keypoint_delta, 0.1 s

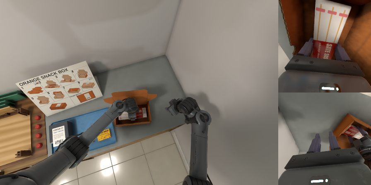R 191 817 230, -20 95 24, -76 0 -65, 30. L -47 946 220, 0 100 0, -11 0 99, 70. Base. Head 12 68. Camera 977, 0 93 38, 100 0 0

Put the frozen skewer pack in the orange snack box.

R500500500 L499511500499500517503500483 B500500500 E499500
